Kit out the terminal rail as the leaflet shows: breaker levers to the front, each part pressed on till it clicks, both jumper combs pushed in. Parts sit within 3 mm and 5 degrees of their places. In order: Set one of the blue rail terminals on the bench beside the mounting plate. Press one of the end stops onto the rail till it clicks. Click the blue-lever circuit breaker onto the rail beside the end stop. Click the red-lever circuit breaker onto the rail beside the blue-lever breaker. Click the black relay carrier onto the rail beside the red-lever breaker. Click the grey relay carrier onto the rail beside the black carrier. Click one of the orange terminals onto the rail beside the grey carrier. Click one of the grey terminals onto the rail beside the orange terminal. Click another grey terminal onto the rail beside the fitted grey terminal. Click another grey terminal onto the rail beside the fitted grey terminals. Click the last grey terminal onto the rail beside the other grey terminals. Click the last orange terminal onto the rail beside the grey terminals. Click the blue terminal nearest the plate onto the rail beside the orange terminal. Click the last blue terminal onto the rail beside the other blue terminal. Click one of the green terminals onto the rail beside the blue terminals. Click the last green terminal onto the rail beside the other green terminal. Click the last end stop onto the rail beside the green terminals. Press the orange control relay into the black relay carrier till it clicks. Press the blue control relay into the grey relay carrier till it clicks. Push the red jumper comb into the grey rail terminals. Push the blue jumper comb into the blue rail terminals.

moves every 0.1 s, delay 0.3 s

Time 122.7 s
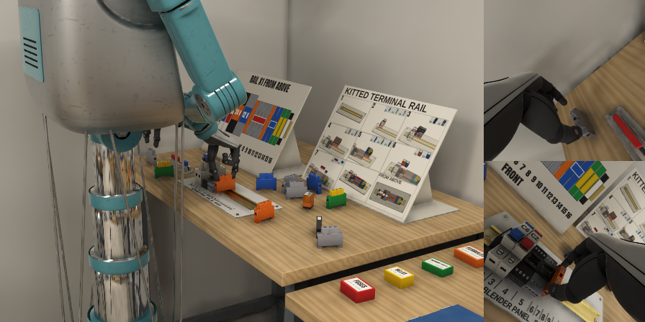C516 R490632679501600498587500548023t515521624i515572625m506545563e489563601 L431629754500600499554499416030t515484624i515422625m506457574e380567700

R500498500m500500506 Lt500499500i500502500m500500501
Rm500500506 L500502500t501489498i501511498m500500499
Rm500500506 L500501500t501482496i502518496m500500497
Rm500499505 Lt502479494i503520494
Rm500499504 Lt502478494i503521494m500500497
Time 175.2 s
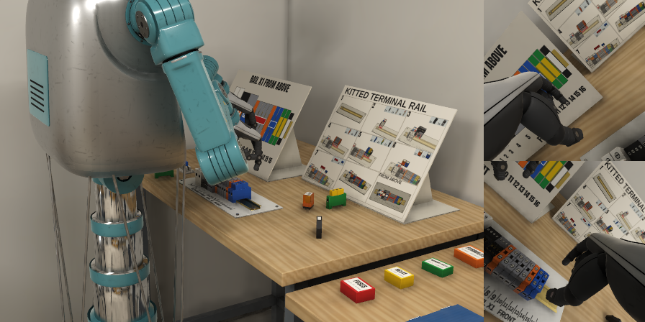C516 R507617658499600501587500549034t515513624i515581625m506543573e495590574 L500614712500600500413500451035t515488624i515419625m506456574e414580732

R524503467
R514508476
R506510487
R503509494
R501506498
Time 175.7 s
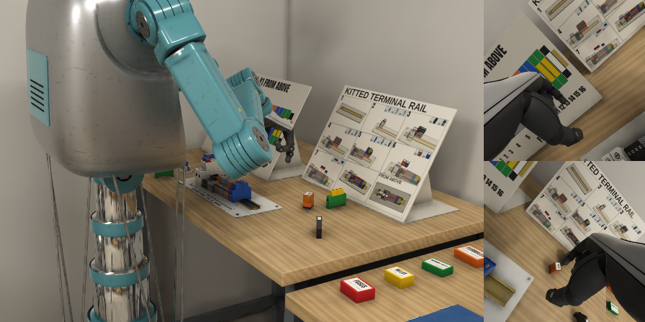C516 R524612640499600500587500550034t515513624i515581625m506543574e501581555 L500614712500600500413500451035t515488624i515419625m506456574e414580732

hold
hold
hold
B497497500
B489488499
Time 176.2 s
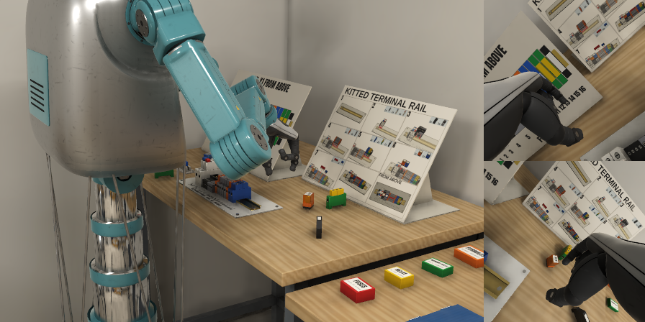C516 R525615638499600500587500550034t515513624i515581625m506543574e500581553 L500614712500600500413500451035t515488624i515419625m506456574e414580732

B479479498
B474474498
B478477499
B488488499
hold
hold
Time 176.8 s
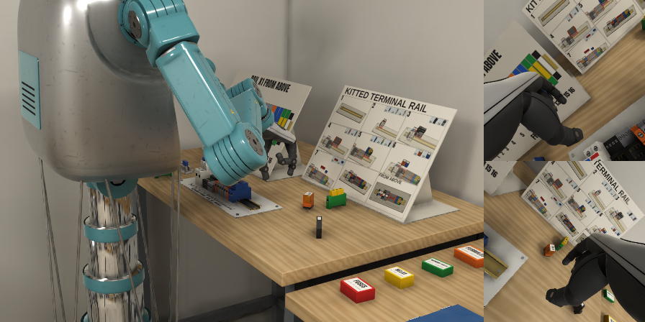C516 R521615622500600501587500549034t515513624i515581625m506543574e496581539 L497613696500600500413500451035t515488624i515419625m506456574e411580718

hold
hold
hold
hold
R508500506 L494500507500501500500
